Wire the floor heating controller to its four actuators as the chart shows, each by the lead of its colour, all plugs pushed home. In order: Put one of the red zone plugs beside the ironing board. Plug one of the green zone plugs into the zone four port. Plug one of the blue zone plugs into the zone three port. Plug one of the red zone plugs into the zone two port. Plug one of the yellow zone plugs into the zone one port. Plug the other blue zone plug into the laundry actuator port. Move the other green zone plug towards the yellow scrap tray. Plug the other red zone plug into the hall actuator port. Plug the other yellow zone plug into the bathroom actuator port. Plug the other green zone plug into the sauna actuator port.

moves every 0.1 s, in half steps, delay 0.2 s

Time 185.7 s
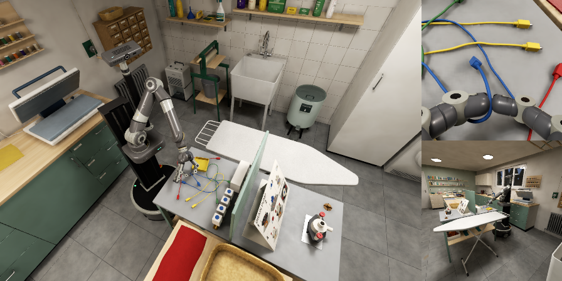C549 R448799429528571435416486448000t500486659i530611668m500509661r470612667e388687539

R502518490508486506500t500506497i500498501m500491495r500499500
R496530494510496506500i500498501r500499500
R490538498510504506500i500496503r500496503
R488536498508510506500i500493504r500492505
R490530498508510506500i500495503r500493504
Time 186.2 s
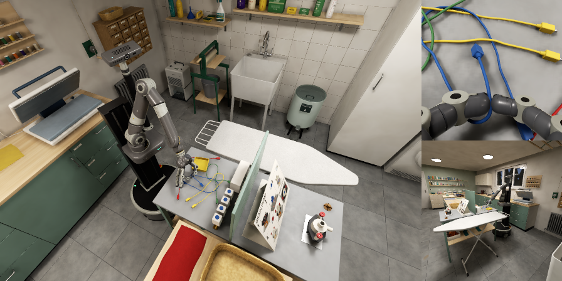C549 R449803427535577447428486432000t500486659i530610669m500509661r470609669e386675515

R494520500506508506500i500499501r500499501
R496510498504504504500i500497501r500498501
R498504500t500505497i500498501m500492496r500499501
Rt500504498i500501499m500494497r500504497
Ri500501499r500509494
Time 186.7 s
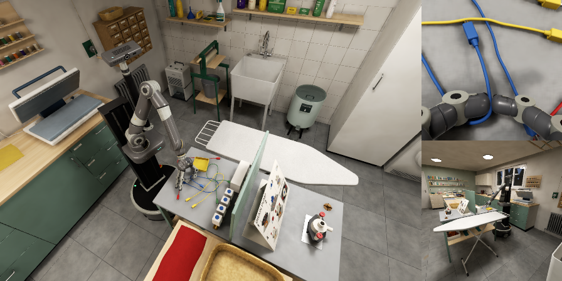C549 R446810426527582449424486437000t500486659i530605672m500509661r470606672e392677513

Ri500502499m500493497r500509494
R498500500i500500499m500494497
Ri500502499r500506495
Ri500503498r500506496
Ri500504497
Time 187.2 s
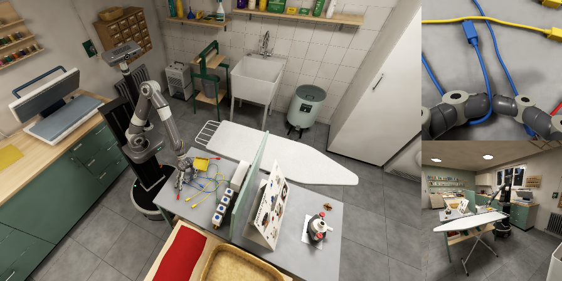C549 R446810426526582449424486437000t500486659i530604672m500509661r470608670e392677513

R500500500i500503498
Rr500505496
Rt500502499i500504498m500497498r500505496
Rt500496499i500509494m500505499r500508493
Rt500490499i500514490m500512499r500509492
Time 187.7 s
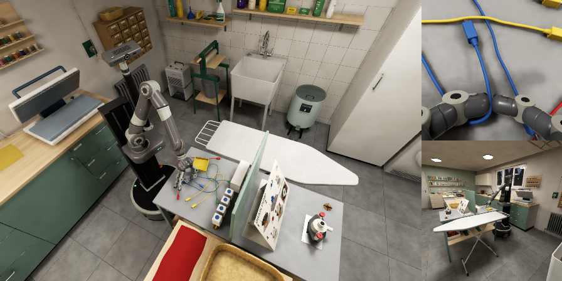C549 R446810426527582450424486437000t500486659i530609669m500509661r470613667e392677513

Rt500488500i500513490m500514499r500508494
Rr500506495
Rt500495500r500505496
Rr500505495
hold
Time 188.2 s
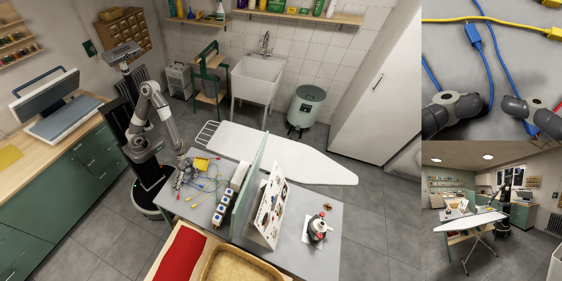C549 R446810426527582450424486437022t500476658i530624658m500522660r470619662e392677513

hold
Rr500505496
R498498498r500505496
R498496498
R498488496
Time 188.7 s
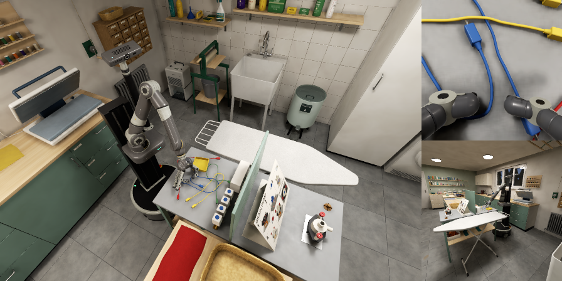C549 R446810426527582450424486437026t500474658i530624658m500524660r470620661e392677513

R500476494
R506466492
R512458490
R523462487500492498500
R531476481498478496500
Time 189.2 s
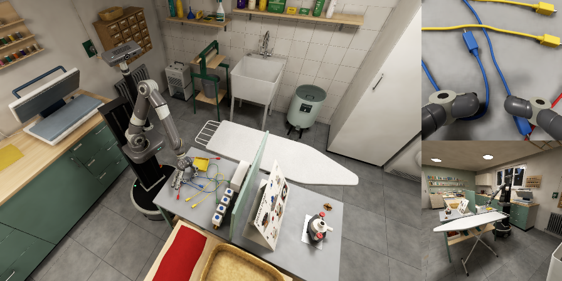C549 R447805425527582450424486437026t500474658i530624658m500524660r470625657e388675513

R531486475496472496500
R527492481498474496500
R518496491498480496500
R514500495498482496500
R514502497498482496500
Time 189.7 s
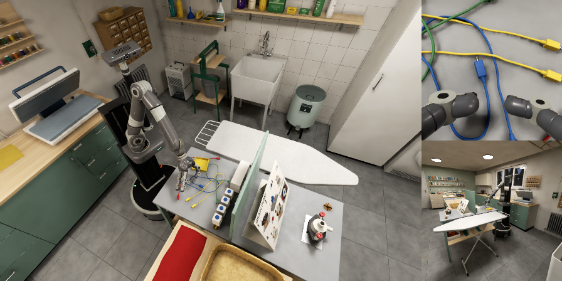C549 R454799420537581454436487424026t500474658i530624658m500524660r470625657e382670500

R510498494500486496500
R504498498
R502498500500498500500
hold
hold
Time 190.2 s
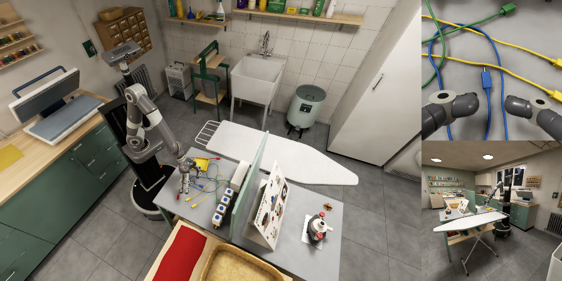C549 R457799419545579459446487417026t500474658i530624658m500524660r470625657e378669489

R504508494500496500500
R510516490500492500500
R515518487500490500500
R514518489500488498500
R514526489500486498500e514510454
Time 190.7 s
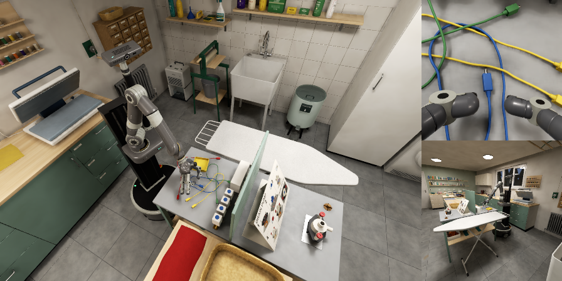C549 R459801418546579460449487415026t500474658i530624658m500524660r470625657e380669486

R515534487500484500500e520514453
R514536491502486500500e520516455
R508530492502490498500
R504524496500494498500
R502520500r500500499
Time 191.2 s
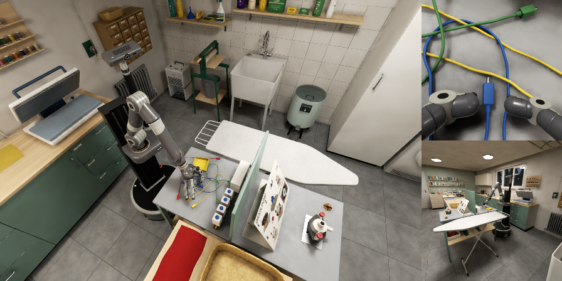C549 R463809415551579466461487409026t500474658i530624658m500524660r470625657e384673474

R498516502r500499501
Rr500496504
Rr500496504
Rr500495505
R496508500t500504500m500495500r500495505
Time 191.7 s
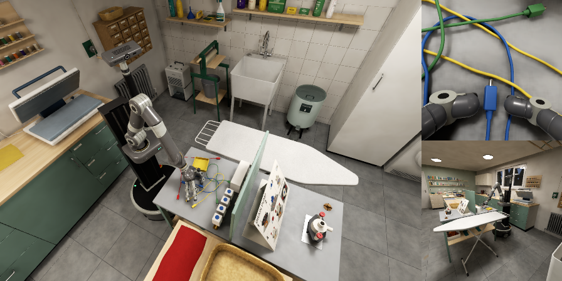C549 R464812414553578467464486408026t500475657i530624658m500524660r470629652e388674472

Rr500496504
R496506500
Rt500503500m500495500
Rm500495500
Rt500503500m500495500
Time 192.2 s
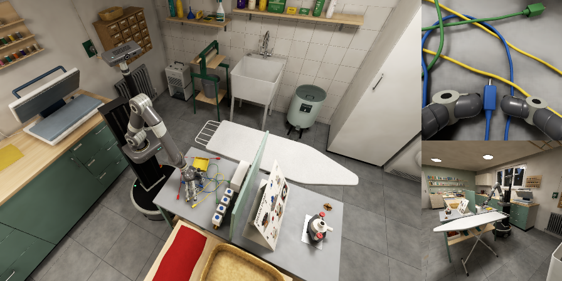C549 R464812414552578467464485408019t500477657i530624658m500520660r470628653e388674472

Rt500504500m500495500
Rt500504500m500495500
Rt500500499m500499499
Rt500501498i500499501m500496497r500494505
Rt500502498i500494505m500494496r500491509
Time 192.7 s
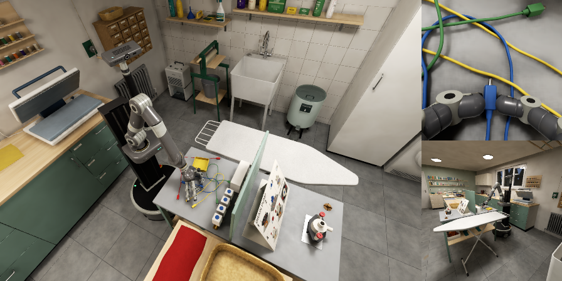C549 R464812414552578467464485408010t500481658i530624658m500514661r470628654e388674472

R498504502i500490508r500492508
R498502502t500504499m500494498r500493506
Ri500492506r500493506
R498502502i500492505r500489510
R500498504t500504498i500492505m500493497r500488510
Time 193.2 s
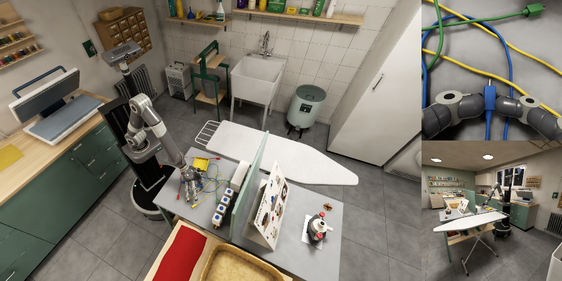C549 R464812414552579467464485408009t500480657i530617664m500513659r470627655e387674472

R500488504i500492505r500488510
R500474504i500492505r500491507
R500464502i500493504r500492506
R500456500m500494497r500493505
R500460500t500503499i500499500m500496498r500499501
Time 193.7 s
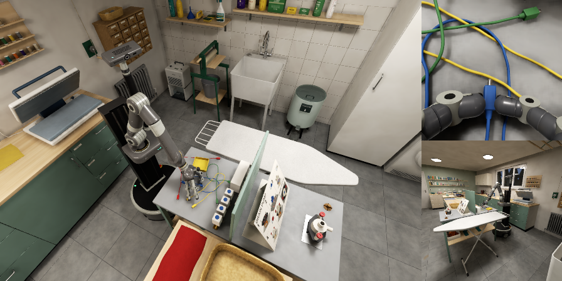C549 R464808414552579467463486408009t500481658i530604672m500513660r470615665e384673473

R500476500i500503498m500497499r500504497
Rt500502499i500506496r500506496
Ri500507496r500506496
Ri500506497r500503498
R502498502t500503499i500505497m500495498r500502498
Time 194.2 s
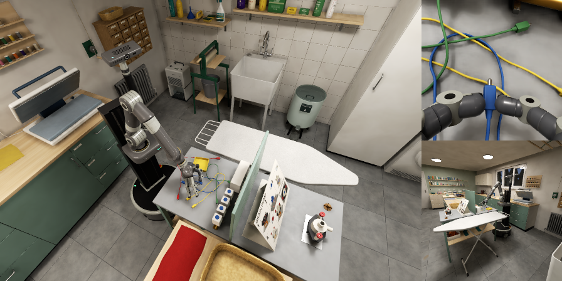C549 R464800414553579467463487408009t500481658i530602673m500514660r470611668e376670473

R516494507498500502500t500505498i500500499m500491496r500500499
R530490513496500502500t500507497i500497502m500489494r500498501
R531492515494502502500t500508496i500492504m500488493r500499501
R528496511494502504500t500507496i500492505m500489494r500500499
R528498511494502504500i500493504r500501499
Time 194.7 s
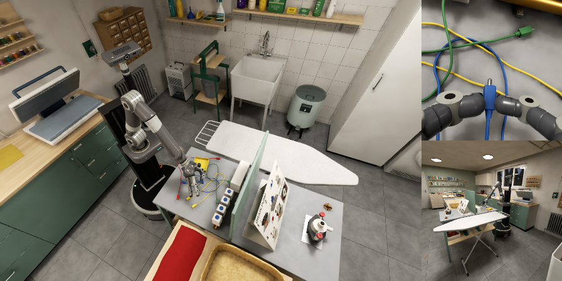C549 R467799416552578467463486408008t500481658i530607670m500513660r470609669e378670476

R526498511494502502500i500494503
R526498513492502502500
R526496511492502502500
R526498511492502502500i500498501r500504498
R532502511490502504500
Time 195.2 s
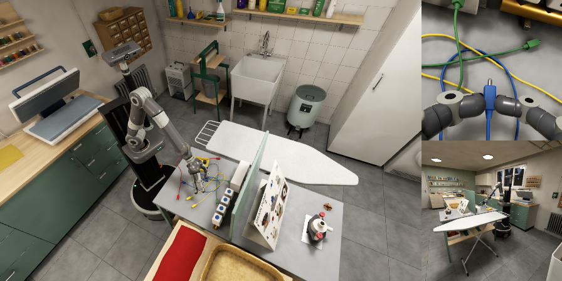C549 R474798419550578462462480410008t500481658i530598675m500513660r470604673e387672487

R539502515488502506500
R543502520486504507500t500508496m500488493
R543502520484504507500t500509495m500485491r500499500
R545502520482502507500t500511494m500483490
R555506520478504509500i500499500m500484491r500497502e555568592
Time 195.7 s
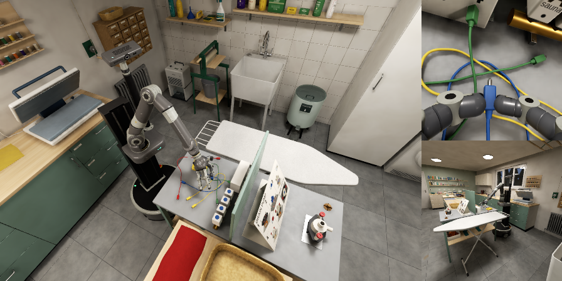C549 R484798423545576453461469413008t500481658i530595676m500513660r470608670e398679503

R565510522472504513500m500483490r500495503e560586596
R573510525467504515500t500512493m500481488e559596588
R575512519465504515500t500514492m500479487r500498501e559608576
R572514511468504513500m500478486r500499500
R560516504480502509500t500515491r500499500
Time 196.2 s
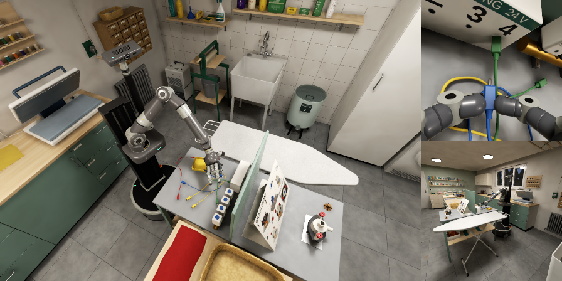C549 R500800429536567435463446424007t500482658i530594676m500512660r470602673e412698526

R540512497490502504500t500513492m500480488r500498501
R516506493t500514492m500479487r500496502
R504502498m500480488
Rt500510495i500498501m500485492r500496502
Rt500507497m500489495r500497501
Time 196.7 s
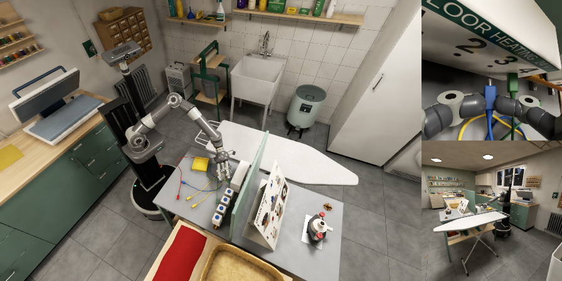C549 R514803429529558424466432435007t500482658i530594676m500512660r470600674e423716532

Rt500507496i500499501
R506498498i500501500
R514498495500498500500r500499500
R516498493
R514498493
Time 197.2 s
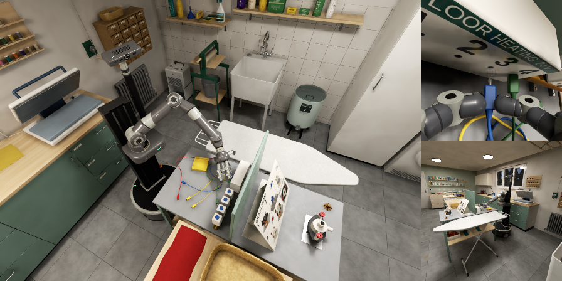C549 R514802429530558424466432435008t500482658i530593677m500513660r470595676e423716532

R510500494
R506500496
R506500496t500508495i500501499m500488493
Rt500510495m500485492
R508502494t500511494m500483490
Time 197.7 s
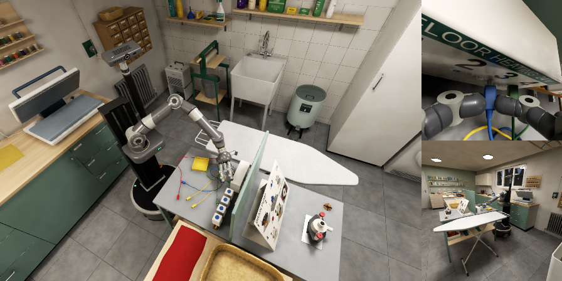C549 R518802428530558424467432435008t500482658i530594677m500513660r470594676e424717530

R512502492t500512493m500481489
R514502491t500514492m500479487
R516502489t500515491m500477486
R519502487t500515492
R516502489
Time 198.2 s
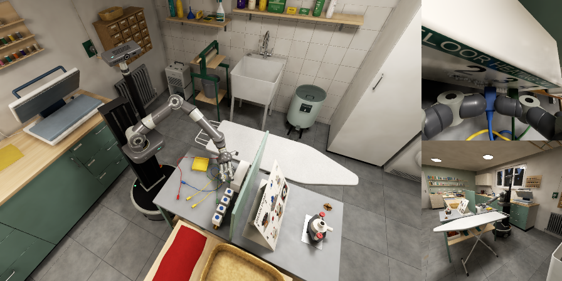C549 R519802427530558424466432435007t500482657i530595676m500513659r470594676e425717529

R514500491
hold
R512502492
R504500496
R502500496
R502502496
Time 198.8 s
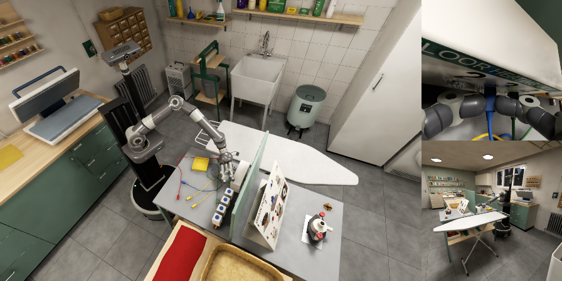C549 R520802427530558424466432435007t500482657i530595676m500513659r470594676e426718528

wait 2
Rt500511494m500482490
Rt500504498m500493497
Rt500499500m500501500
Rt500498500m500502500
Rt500497500m500503500
Rt500496500m500504500
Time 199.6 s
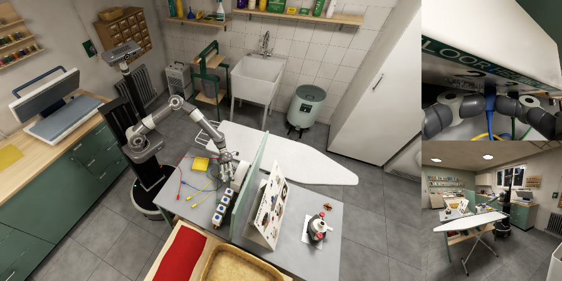C549 R520802427530558424467432435008t500481658i530595676m500513659r470594676e426718528

Rt500491500i500514493m500510500r500515492
Ri500517491r500520489
R500498500t500497500i500517490m500505500r500522487
Ri500516489r500517488
Ri500514490m500500501r500511491
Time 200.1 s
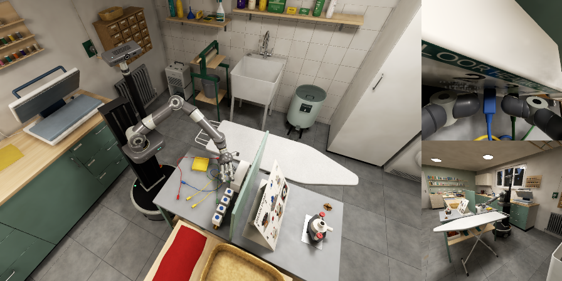C549 R520802426530558424467432435025t500474658i530605671m500522659r470606671e426718528

Ri500510492
hold
Ri500502498r500502498
R498498502i500504496
R493486514502500500500
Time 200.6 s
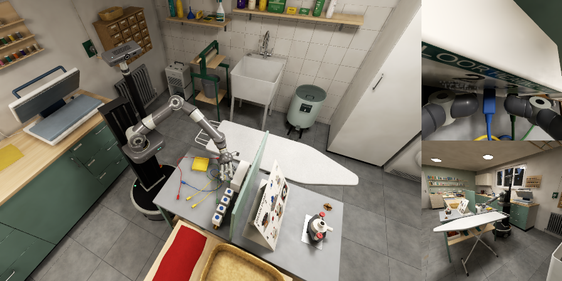C549 R520802426530558424467432435027t500474657i530622659m500524660r470623658e426718528

R487470528504498498500
R474460543514492493500i500503497
R462458551524486489500
R454464554530484487500
R450476556532482489500
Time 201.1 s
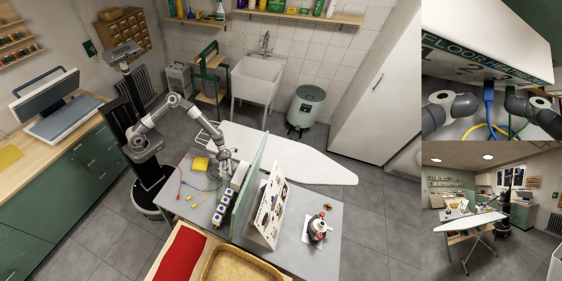C549 R517797432534561428467436431027t500474657i530622660m500524660r470624657e420709530

R446484560532480491500i500503497
R440490562532480491500
R436496566530478493500
R438500564526478495500i500503497
R442504562524480497500
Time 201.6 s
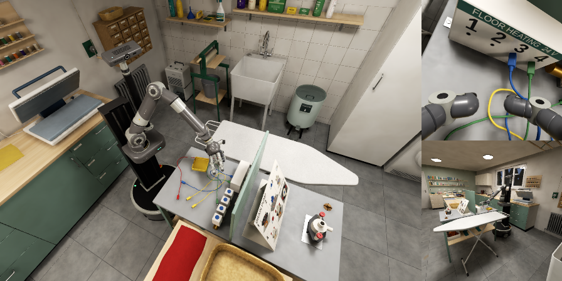C549 R503791449552573455475463411027t500474657i530620661m500524660r470624657e397681517

R446510558522482499500i500503497
R454516554518482499500i500503497
R462522551514482499500i500506494
R483530535508488500500
R501534518506492502500i500507494
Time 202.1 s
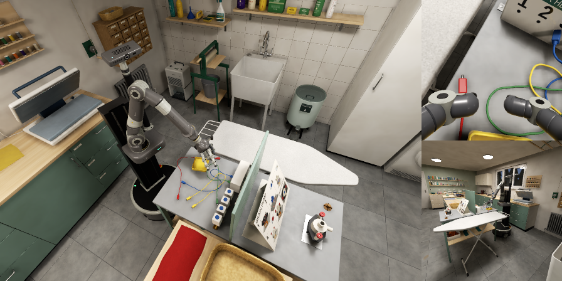C549 R488793466560577481492483402027t500474657i530618663m500524660r470624657e379669498

R508526510
Ri500503497
Ri500503497
Ri500503497
hold
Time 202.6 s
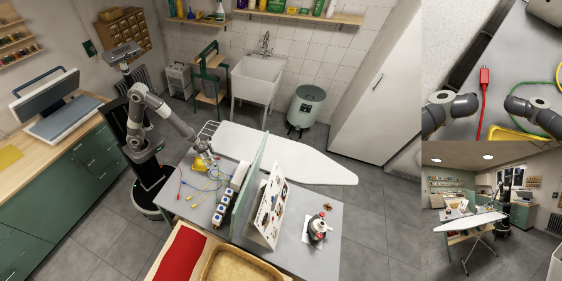C549 R486799472561578489499487401027t500474657i530623659m500524660r470624657e381670492

hold
R518514501500498500500i500504496
R534530501500496500500i500504496
R536538499500494500500
R528534501e546522504
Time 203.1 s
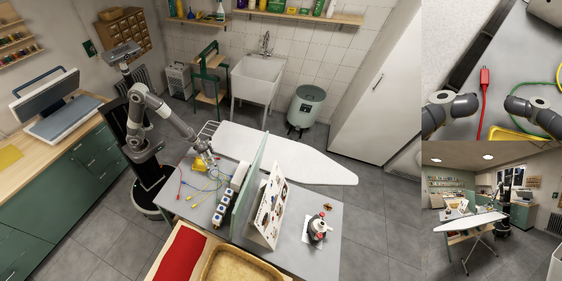C549 R488800472561578489499487401027t500474657i530622659m500524660r470624657e383670492

R518532501500496498500e540520509
R514532503e534518505
R506528498e526516505
R502520498e518510505
Re510506504
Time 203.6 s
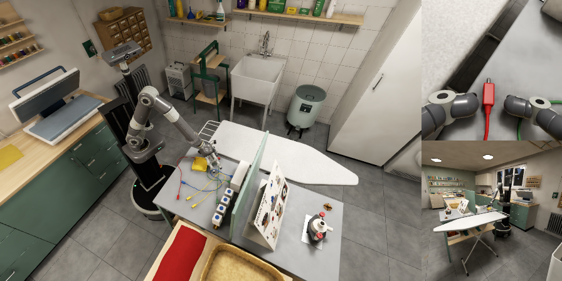C549 R495810472562578492503487401027t500474657i530622659m500524660r470624657e395676492

Rt500500501
hold
R500504500498500500500t500500502
hold
R500504498
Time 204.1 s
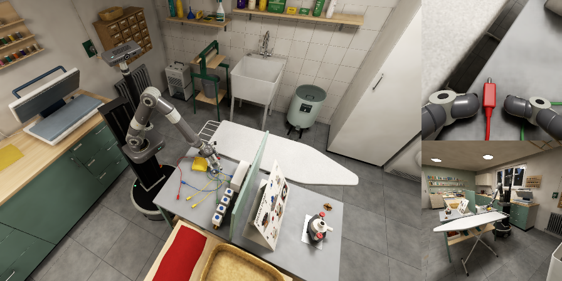C549 R496812472562578492503487401026t500474657i530622659m500524660r470624657e397677492

Rt500502502i500503497m500495500
Rt500503501
Rt500504501m500495500
Rm500495500
Rt500503501m500495500
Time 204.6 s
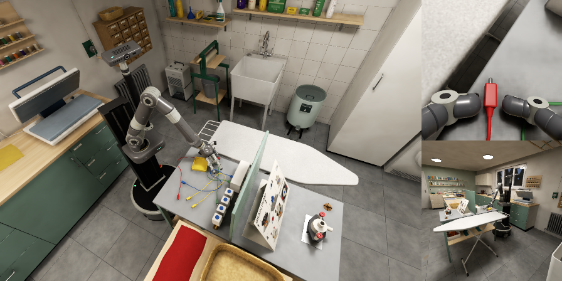C549 R496812472562578492503487401020t500477657i530621660m500520660r470624657e397677493

Rm500495500
Rt500503500m500494499
Rt500499500i500503497m500498499
Rt500501499i500501499m500496497r500496504
Rt500502498i500497503m500494496r500493506
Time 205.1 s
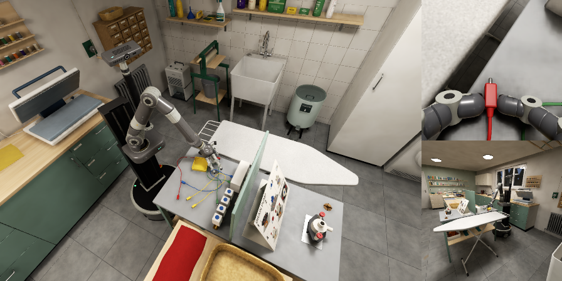C549 R496812472562578492503487401011t500480658i530621660m500515661r470624657e398677493

Ri500493505r500493506
Rt500504499i500492506m500494497r500492506
R498500498i500492506r500492506
Ri500492505r500492506
R500498500r500492506
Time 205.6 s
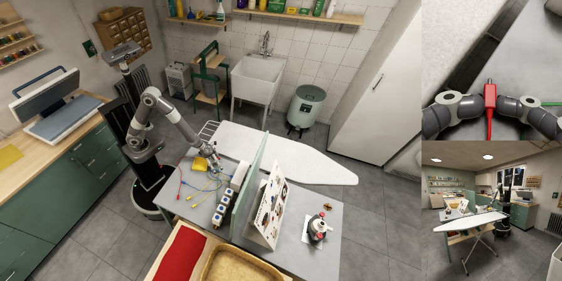C549 R496812472562578491503487401010t500480657i530614666m500513659r470619662e398678493

R500492502
R500484502i500494503r500492505
R500472500i500493504r500492505
R500460500t500502499m500496498r500492505
R500456498t500501500i500498501m500498500r500494503
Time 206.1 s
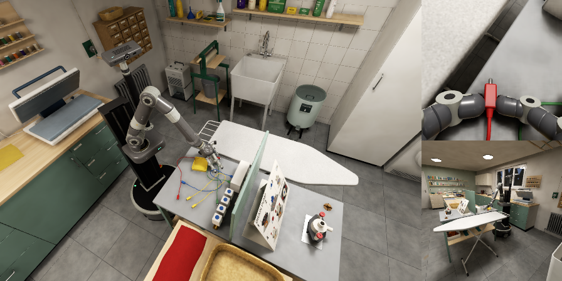C549 R495810472562578491503486401009t500481657i530605671m500514659r470610668e396677493

R500458500i500504497r500498501
R500474500i500507496m500497499r500503498
R500492500i500507496r500505497
Ri500505497r500505497
hold
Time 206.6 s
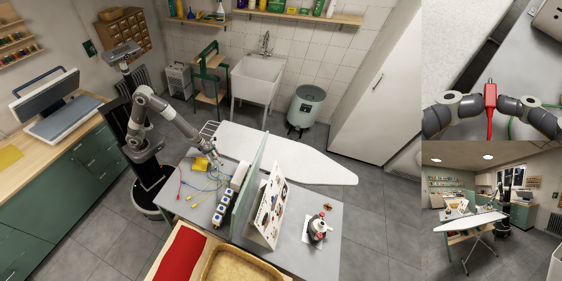C549 R495800472562578491503486401011t500480658i530603672m500514660r470603672e388672489

R498496498t500502499i500503498m500496498r500503498
R494474496t500504498i500501500m500492496r500501500
R486448491500504500500t500506497i500496503m500489494r500495503
R477418481498512500500t500507497i500492504m500489494r500492504
R473398471494518500500t500507496i500494503r500494504
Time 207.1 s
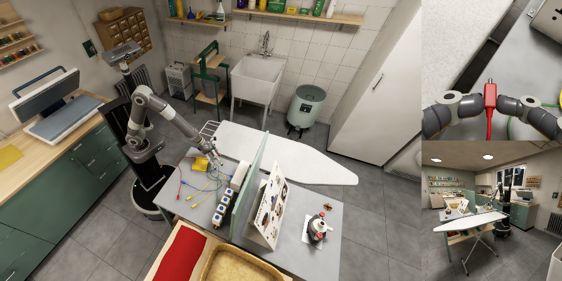C549 R495798471562578491503487401010t500480658i530609669m500514660r470609669e386671488

R472392453490522502500t500508496i500495503m500487493r500493503
R476402433486524503500t500510495i500494503m500485491r500494503
R499434418480524503500t500511495m500483490r500496502
R527468413474524505500t500513493m500480487r500497501
R553512432472524507500i500497501m500479487e585524515
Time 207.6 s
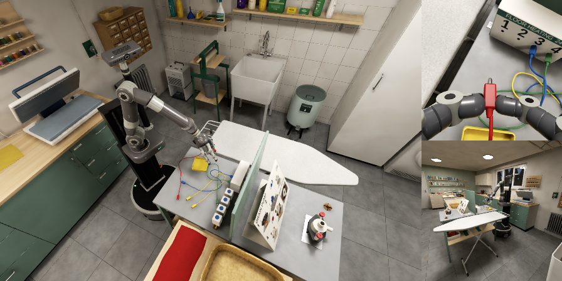C549 R488772460559577476487480403008t500481657i530600674m500513660r470598675e365665490

R568550458472522507500t500514492m500477486e619540524
R569570477472518507500
R560576492470516509500
R550576500468516511500
R548578500470514511500
